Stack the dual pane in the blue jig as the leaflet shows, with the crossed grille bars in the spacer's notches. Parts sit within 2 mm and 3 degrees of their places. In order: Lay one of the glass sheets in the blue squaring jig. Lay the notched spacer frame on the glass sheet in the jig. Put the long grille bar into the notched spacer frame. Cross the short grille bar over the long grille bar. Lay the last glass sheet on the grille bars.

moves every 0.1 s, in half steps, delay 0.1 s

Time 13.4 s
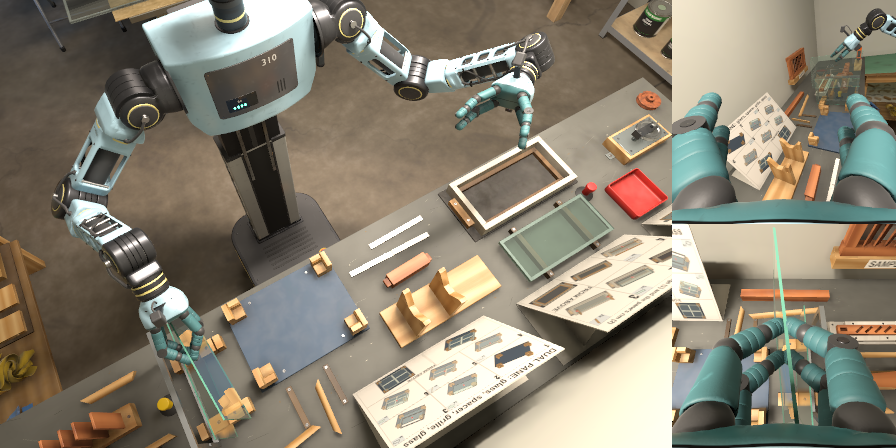C564 R430708284537564433414498450000t519495630i519507631m481507630r481495630e358710366 L579677388446507416419523554112t519566631i519434631m481434631r481566631e551717460

R528410511500468500500
R551440519501460498500
R570470524499454497500
R578486527499452497500
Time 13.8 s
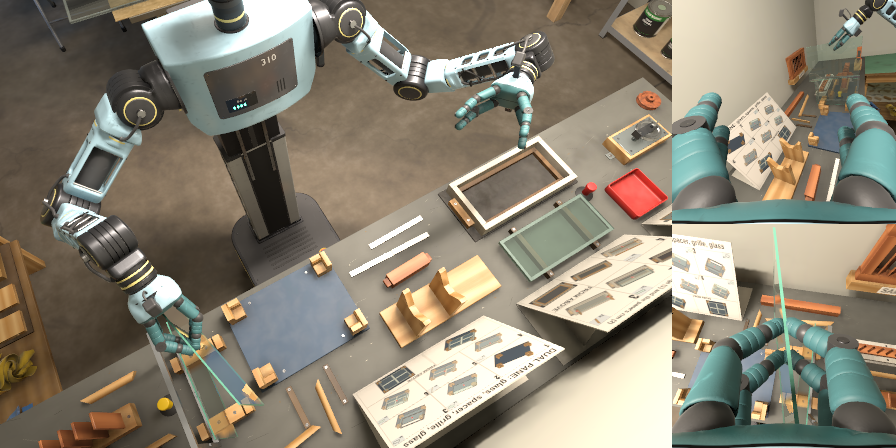C564 R437693286550565442425498434000t519495630i519507631m481507630r481495630e360703357 L579677388446507416419523554112t519566631i519434631m481434631r481566631e551717460

R581494529501452498500t500528481i500459462r500538467
R581496529501452498500
R581498529501452498500
R582502527499452497500
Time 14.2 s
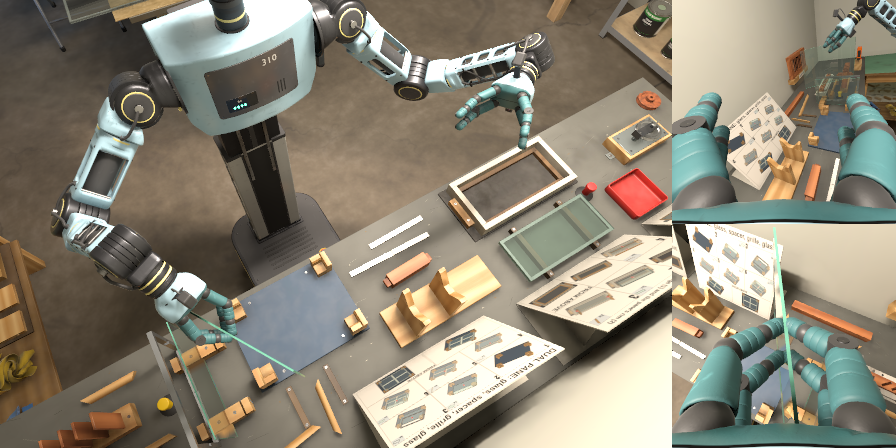C564 R452693291564565459448499415000t518495630i519507631m481507630r481495630e366702351 L579677388446507416419523554112t519566631i519434631m481434631r481566631e551717460

R580512526499454497500
R579522526499454497500
R572538525501452498500
R565550522501452498500
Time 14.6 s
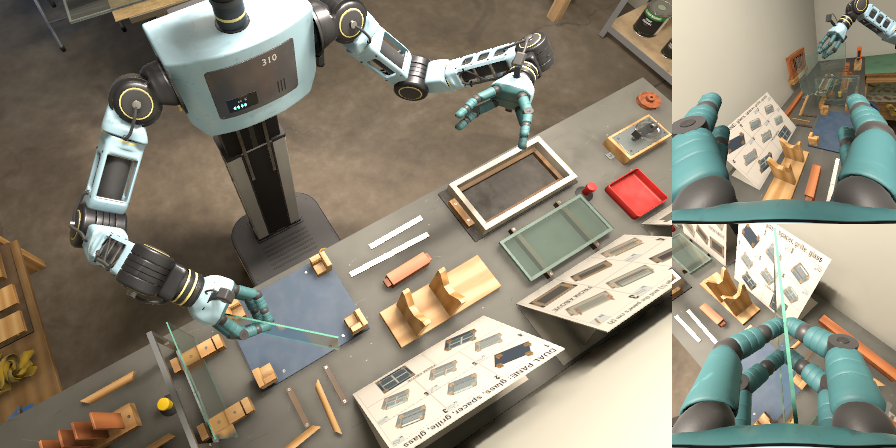C564 R467696295574564479474499403000t518495630i519507631m481507630r481495630e376704346 L579677388446507416419523554112t519566631i519434631m481434631r481566631e551717460

R553562518501454498500
R544572514501454498500
R533580511500454500500
R525582507498454499500
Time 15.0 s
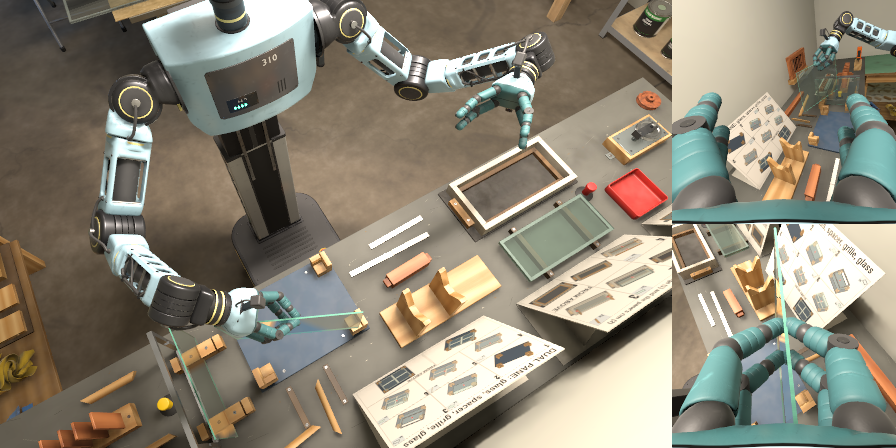C564 R477708298577564503504500400000t518495630i519507631m481507630r481495630e385706345 L579677388446507416419523554112t519566631i519434631m481434631r481566631e551717460

R518584504500454500500
R514584502500456500500
R508578502500458500500
R504570502498464499500
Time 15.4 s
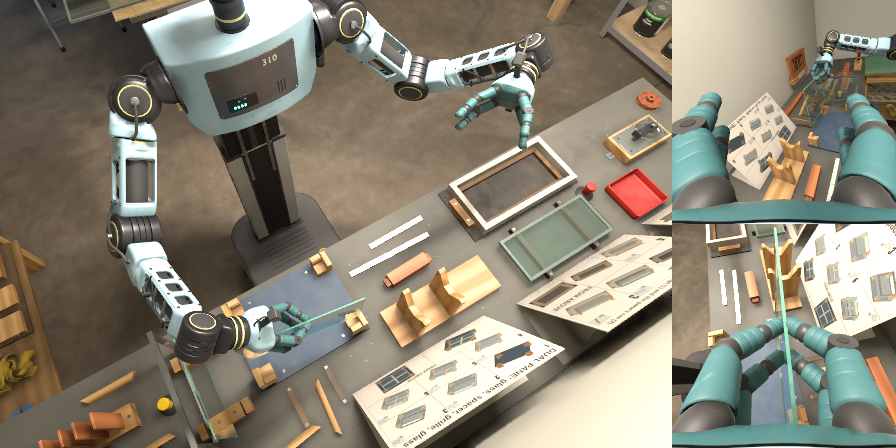C564 R481724299573564525532500405000t518495630i519507631m481507630r481495630e393707344 L579677388446507416419523554112t519566631i519434631m481434631r481566631e551717460

R499554502500470500500
R499540502500478500500
R496520503
R496506503
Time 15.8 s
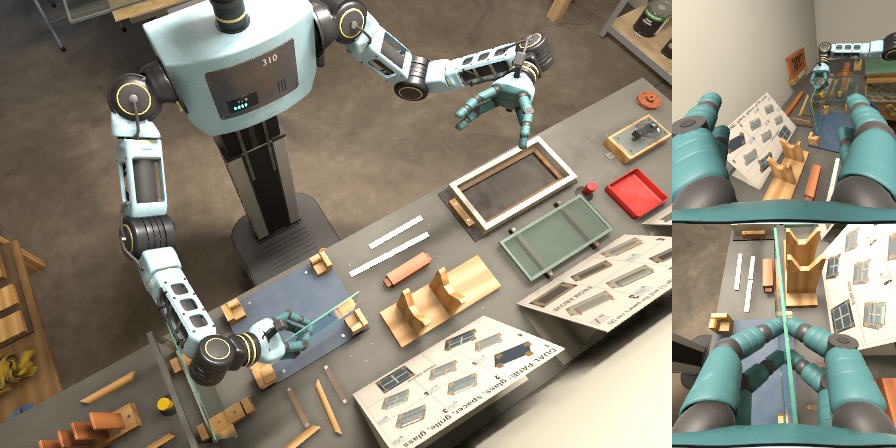C564 R482734299567563538549500413000t518495630i519507631m481507630r481495630e402705342 L579677388446507416419523554112t519566631i519434631m481434631r481566631e551717460

hold
hold
hold
R495508506493504497500t500525484i500461465m500461467r500535471
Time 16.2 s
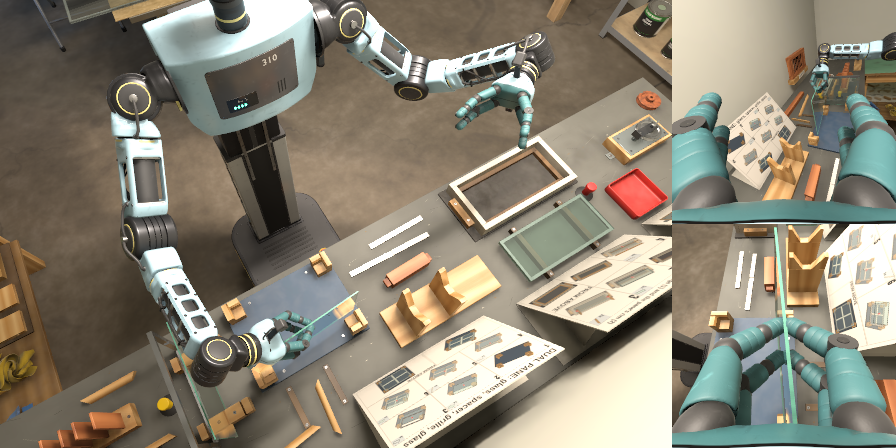C564 R482735299567564538550500413000t518495630i519507631m481507630r481495630e402705342 L579677388446507416419523554112t519566631i519434631m481434631r481566631e551717460

R491520514484508492500t500522488i500465472m500465474r500531478
R485534522477512487500t500519490i500468476m500469478r500527482
R480542528475512484500t500518491i500471479m500471481r500525484
R478542534476508485500t500516492i500473481m500473483r500523486
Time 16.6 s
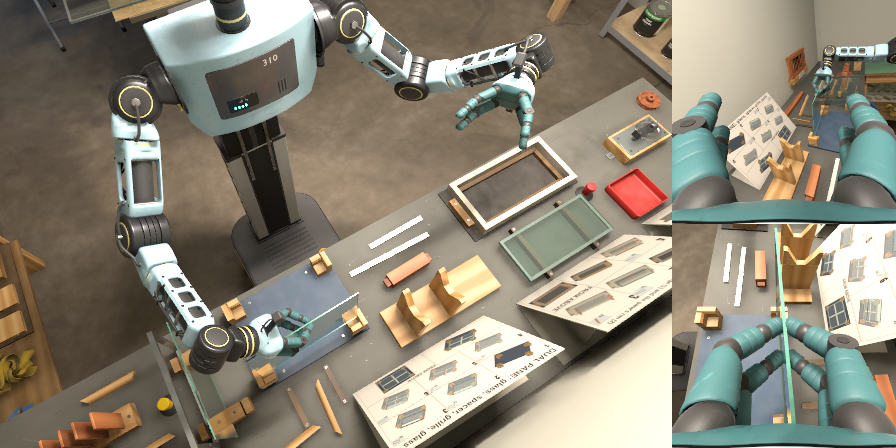C564 R481740301572564528545488411000t518494631i519507631m481507630r481494630e396710346 L579677388446507416419523554112t519566631i519434631m481434631r481566631e551717460

R478536534478504485500i500474483m500475484r500522487
R476526537476500485500t500515493i500475484m500476486r500521488
R472520542474498486500t500514493i500476484m500477486r500521488
R466520555469492486500i500476485m500478487r500520488
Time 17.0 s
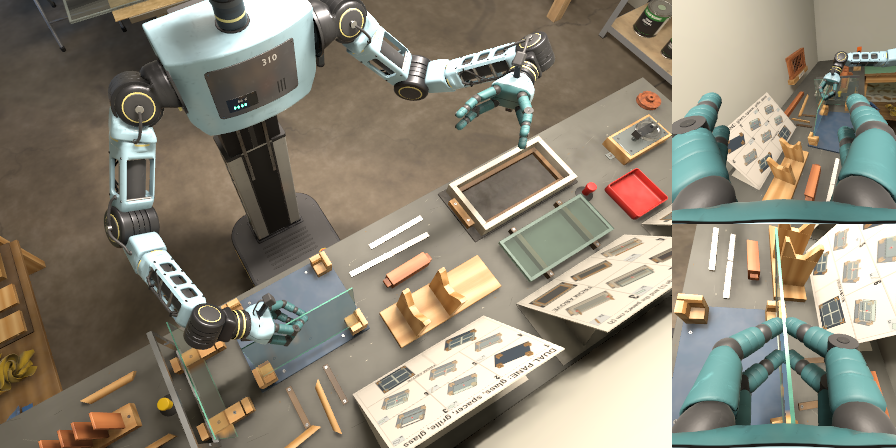C564 R477746307578560516541471413000t518494631i519507631m481507630r481494631e386718355 L579677388446507416419523554112t519566631i519434631m481434631r481566631e551717460

R461526565467484487500i500477485
R457536568464480488500
R459544565462478491500t500513494i500478486m500479488r500520489
R462550562463480494500
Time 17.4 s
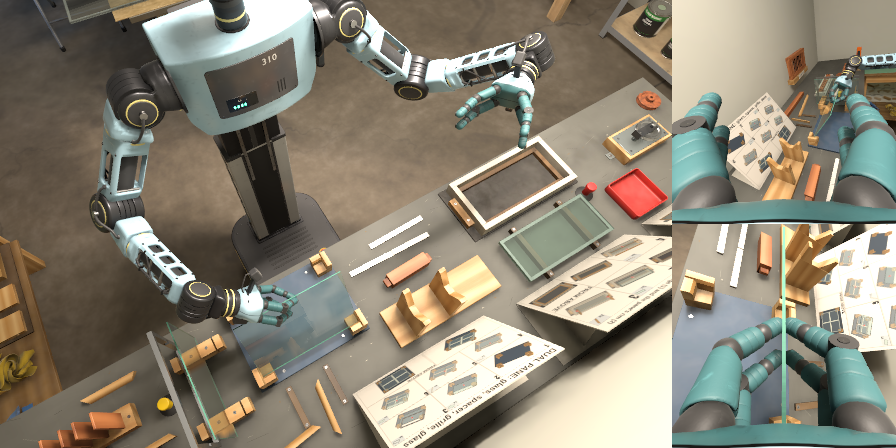C564 R471751318582557510545450426000t518494631i519507630m481507630r481493631e374721366 L579677388446507416419523554112t519566631i519434631m481434631r481566631e551717460

R465556556462480496500m500480488r500520489
R467564553460482497500
R471568548460484497500
R473572543459486498500t500514493i500480488m500481489
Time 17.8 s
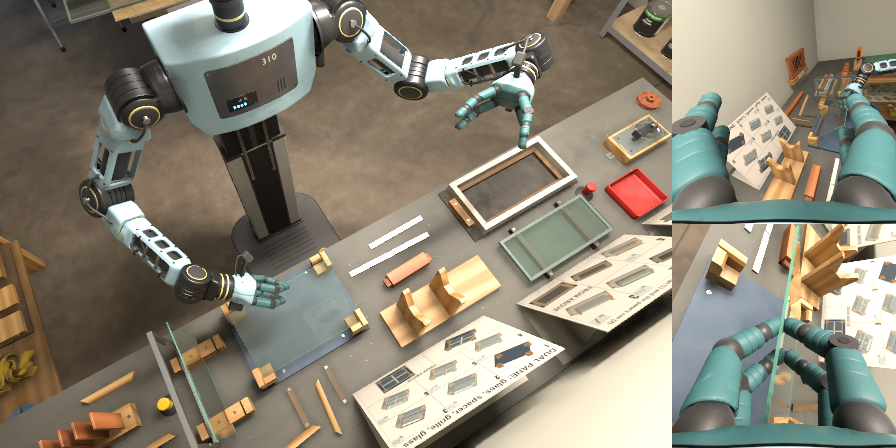C564 R465762328582557506551432446000t519493631i519506630m481506630r481493631e365722376 L579677388446507416419523554112t519566631i519434631m481434631r481566631e551717459

R477574540459488498500
R480580533458490500500
R485580528460492501500
R488570521465494504500i500481489m500483490r500522487
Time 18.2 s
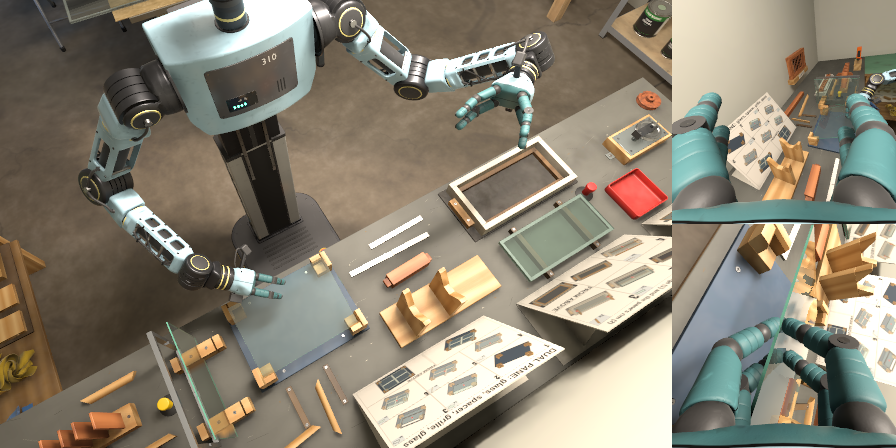C564 R461778335583556495553420472000t519492632i519505629m481506629r481492631e362724388 L579677388446507416419523554112t519566631i519434631m481434631r481566631e551717459

R491558514470496504500
R494546508477498502500
R497538505482498500500
R496528503487496500500
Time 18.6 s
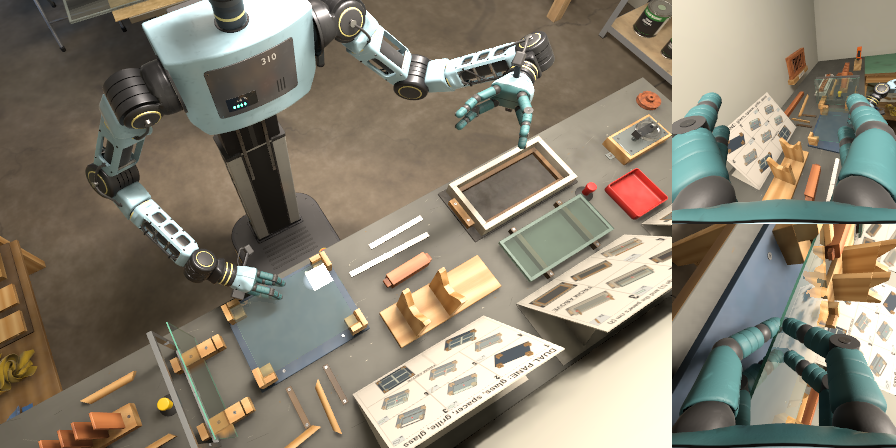C564 R460786336583554487552416485000t518492632i519506629m481507629r481492631e364726392 L579677388446507416419523554112t519566631i519434631m481434631r481566631e551717459

R496522503488496501500t500512495i500486493m500485494r500516492
R496514503t500504498i500495498m500495498r500505498
Rt500499500i500501500m500501500r500499500
Rt500496500i500502500m500503500r500497500
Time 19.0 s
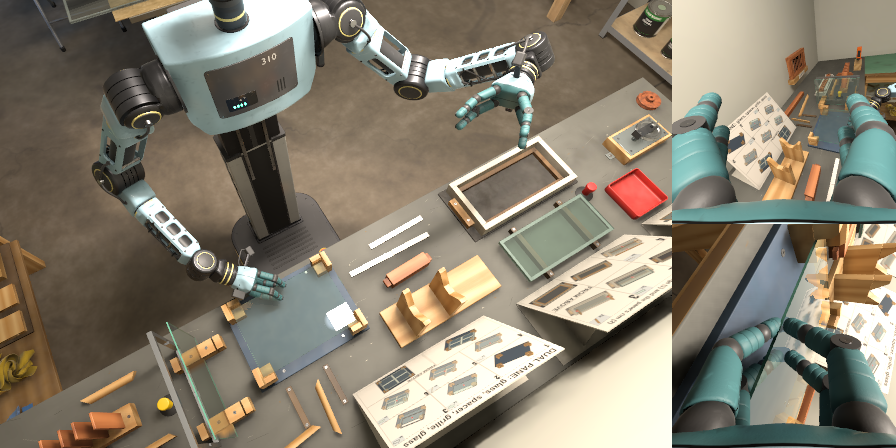C564 R460789337584551484550414490000t518492632i519507629m481508630r481491631e366727395 L579677388446507416419523554112t519566631i519434631m481434631r481566631e551717459

Rt500495500i500504500m500504500r500496500
R500500500t500493500i500506501m500507501r500496500
Rt500496499i500508501m500507501r500496499
Ri500505501m500502501
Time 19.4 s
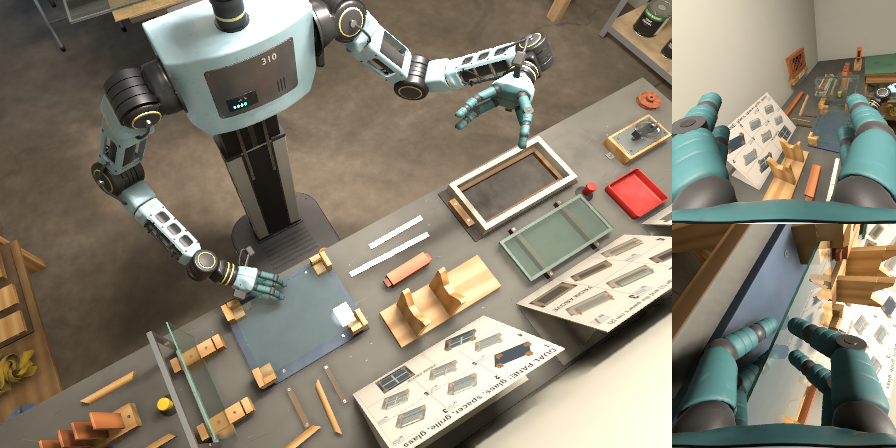C564 R460790337583553485552415491012t518485632i519513630m481514630r481486631e366727394 L579677388446507416419523554112t519566631i519434631m481434631r481566631e551717459

R496498503i500501501r500498500
R490498511t500501500
R484500525
R474500541r500501500
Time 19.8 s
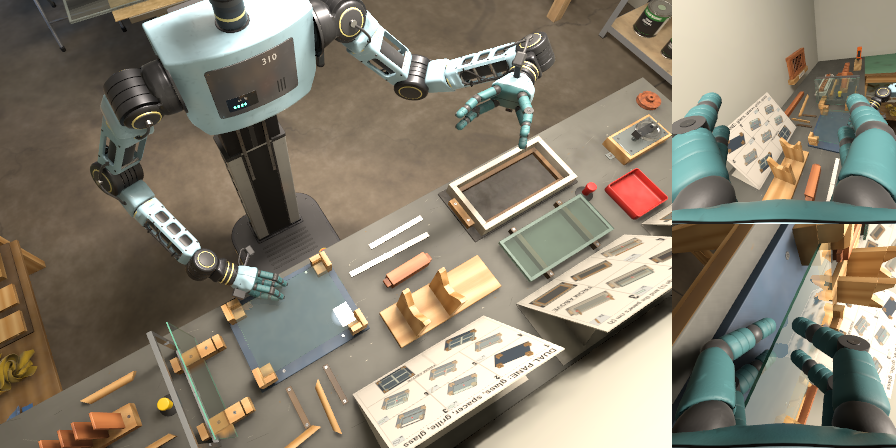C564 R460790338583553485553415491013t518485631i519515631m481514631r481484631e365727394 L579677388446507416419523554112t519566631i519434631m481434631r481566631e551717459

R468500554r500502500
R467498551
R473500545
R483500527
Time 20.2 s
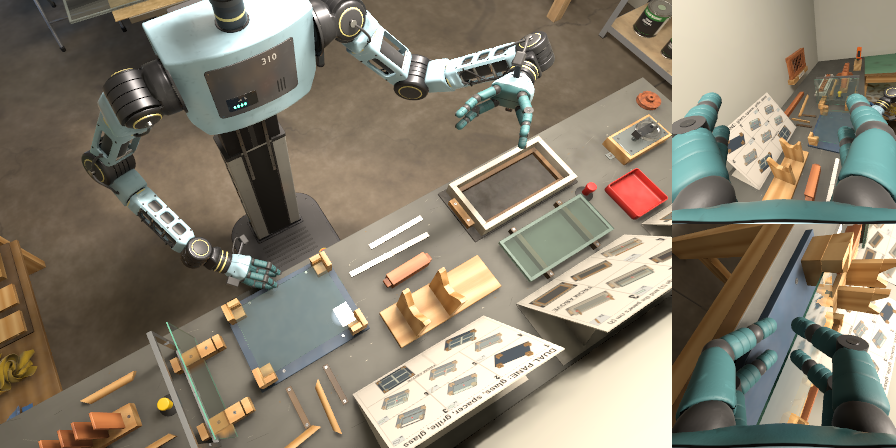C564 R454790347583554485553416491012t518486631i519515631m481514631r481485631e359723401 L579677388446507416419523554112t519566631i519434631m481434631r481566631e551717459

hold
hold
hold
hold
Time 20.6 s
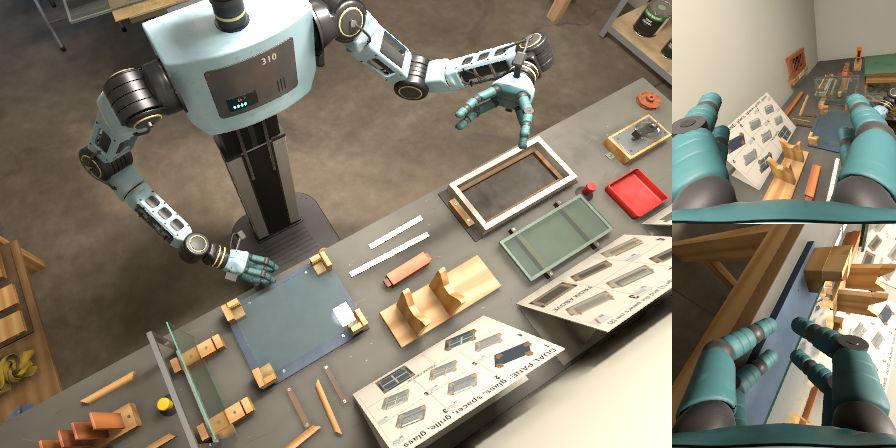C564 R453790349583553485553415491012t518486631i519515631m481514631r481485631e359723402 L579677388446507416419523554112t519566631i519434631m481434631r481566631e551717459

hold
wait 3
R498502499
hold
R497500501
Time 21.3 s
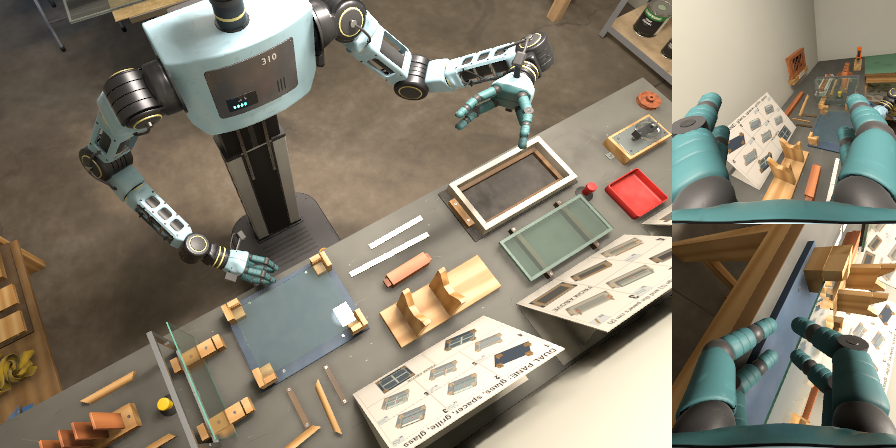C564 R453790349583553485552415491012t518486631i519515631m481514631r481485631e359723402 L579677388446507416419523554112t519566631i519434631m481434631r481566631e551717459

hold
hold
R498464499497498507500t500495500i500504500m500505500r500495500
R497424496495494515500
R497390492492490523500i500504500r500496500
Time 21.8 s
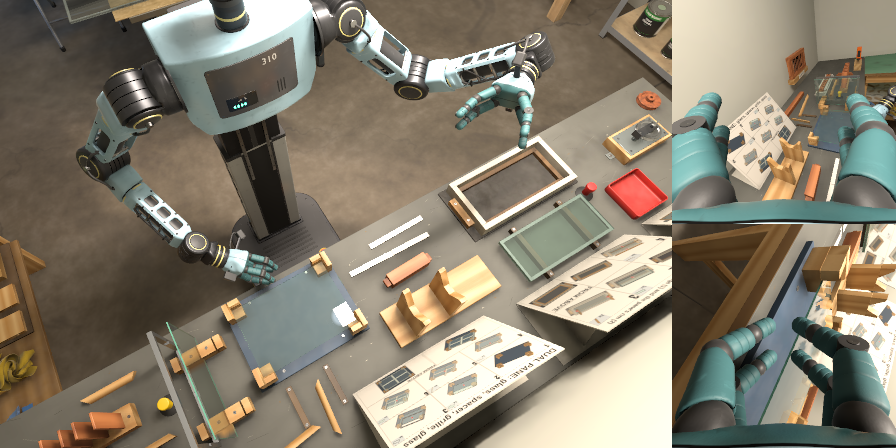C564 R453787349582555485555417492016t518483631i519516631m481516631r481483631e358722402 L579677388446507416419523554112t519566631i519434631m481434631r481566631e551717459

R493378486489488528500e465468475
R486376474487486532500e478474468
R480378462488486534500
R472384447490484535500
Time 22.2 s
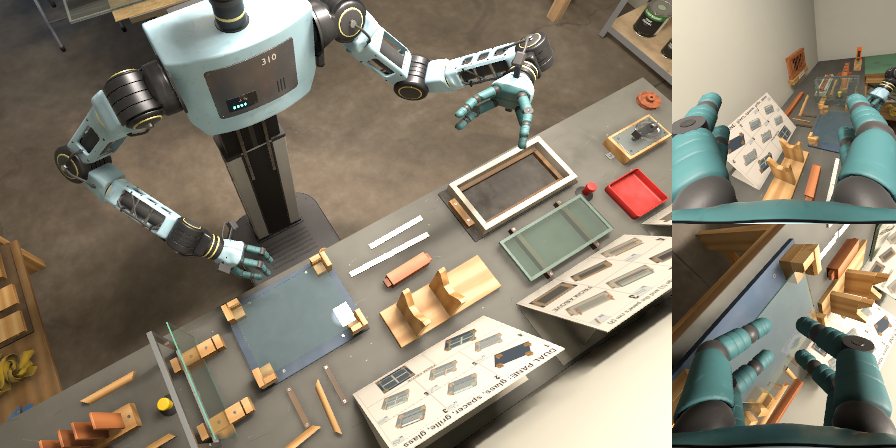C564 R451765345572568487569428502022t518481631i519519631m481519631r481481631e350715396 L579677388446507416419523554112t519566631i519434631m481434631r481566631e551717459

R467394434490484535500
R458408419491482533500
R452422409493480534500
R445440401495480535500
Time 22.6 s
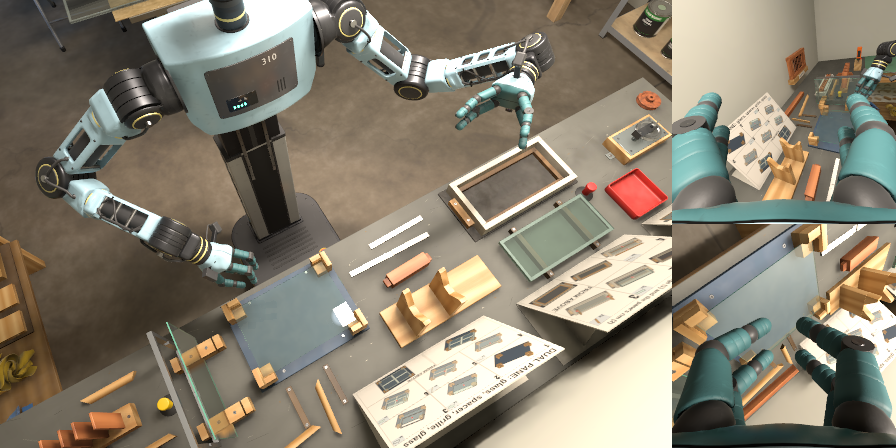C564 R445748333556582489583445513022t518481631i519519631m481519631r481481631e348708380 L579677388446507416419523554112t519566631i519434631m481434631r481566631e551717459

R443454394496480533500
R441470391496480533500
R440482388496480533500
R440492388496480533500
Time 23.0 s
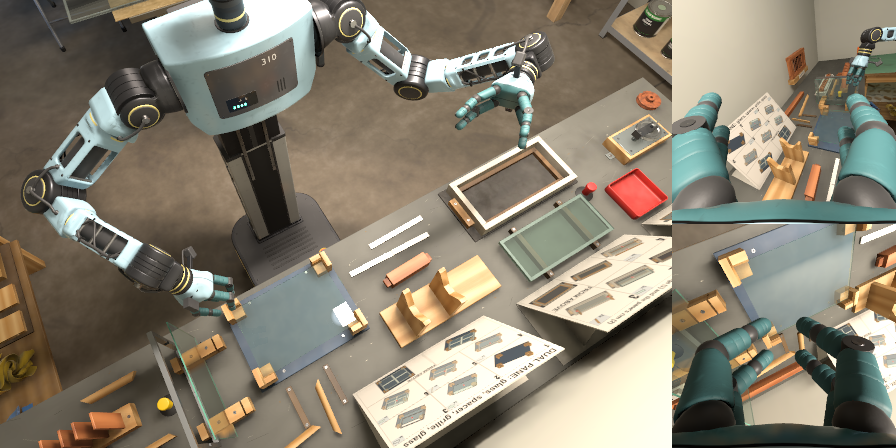C564 R434740314539592493590464525022t518481631i519519631m481519631r481481631e351700364 L579677388446507416419523554112t519566631i519434631m481434631r481566631e551717460

R440496388497480534500
R442498389498478532500
R442500389498478532500
R442500389500478533500
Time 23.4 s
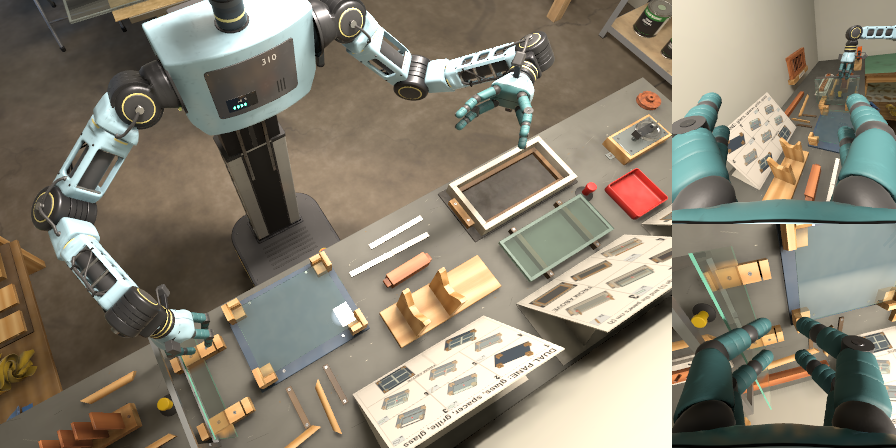C564 R422740293520598497591482538022t518481631i519519631m481519631r481481631e360698353 L579677388446507416419523554112t519566631i519434631m481434631r481566631e551717460

R443502394500480533500
R451502411499484526500
R463504432498488519500
R477502460
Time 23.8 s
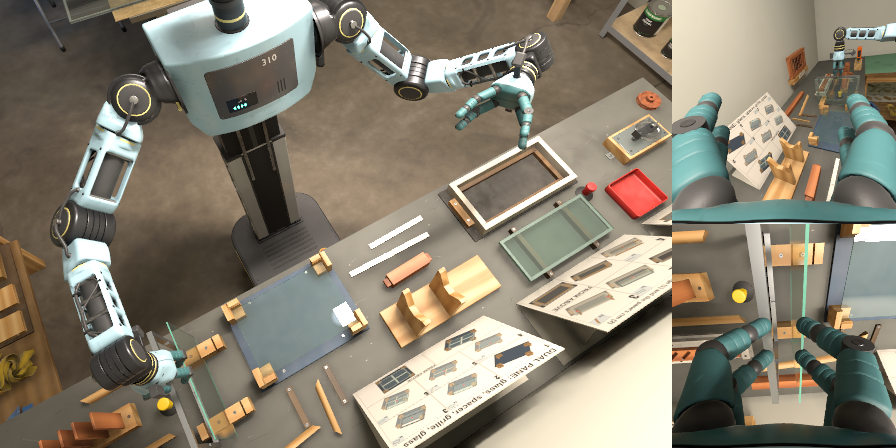C564 R412740275504600500588497548022t518481631i519519631m481519631r481481631e373695343 L579677387446507416419523554112t519566631i519434631m481434631r481566631e551717460

hold
hold
R499502502499500502500
hold
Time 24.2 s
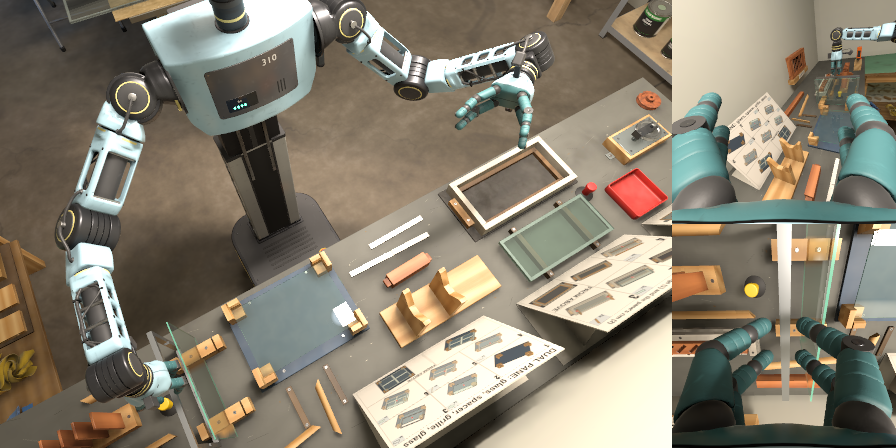C564 R410741271500600500587500550022t518481631i519519631m481519631r481481631e377694341 L579677388446507416419523554112t519566631i519434631m481434631r481566631e551717460

hold
hold
hold
hold
R500516504
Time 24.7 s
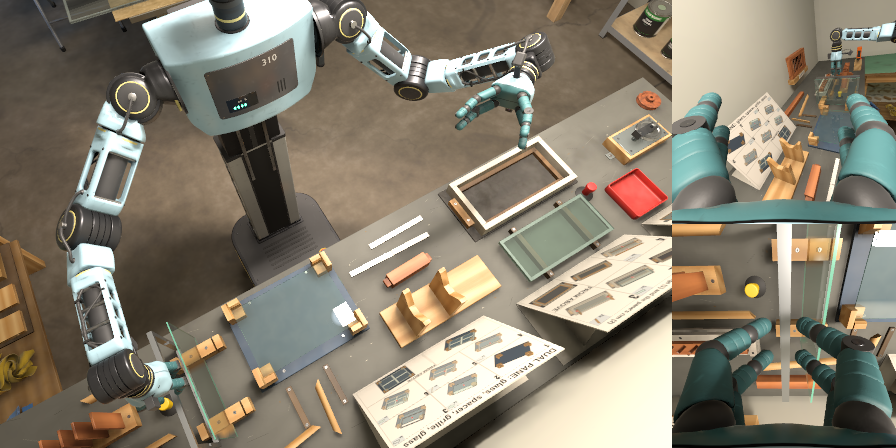C564 R410741271500600500587500550022t518481631i519519631m481519631r481481631e378694340 L579677388446507416419523554112t519566631i519434631m481434631r481566631e551717460

R503534504
R503542504
R501536503
R498522504
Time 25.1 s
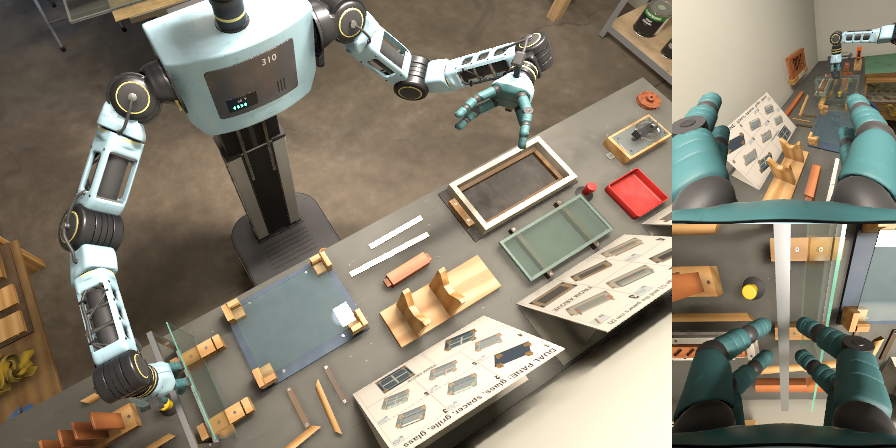C564 R410746271500600500587500550022t518481631i519519631m481519631r481481631e378695341 L579677388446507416419523554112t519566631i519434631m481434631r481566631e551717460

hold
hold
Rt500505500i500495500m500496500r500505500
hold
